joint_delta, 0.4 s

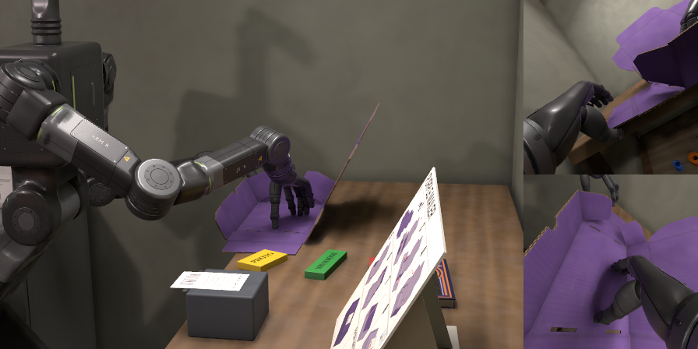R joints 55 4 -57 71 59 -65 -23, 506 103 865, 2 2 -100, 31 95 2, 96, tips 16 -10 123, 21 106 124, 4 107 125, -13 107 121, -28 104 102. L joints -10 15 28 101 95 -33 -74, 462 398 870, 78 -12 -62, -61 9 -79, 60, tips 15 -9 124, 21 -84 126, 4 -84 125, -12 -85 122, -28 -87 109. Torso joints 318. Base. Camera 729 -1749 1398, -14 96 -22, 99 14 -2

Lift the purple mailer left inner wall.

R501497495489500493499500t501501500i500500500m501496502r500501500l500501499 L509582471617280506825499t500500500i500500500m500500500r500500500l500500500 B500500500
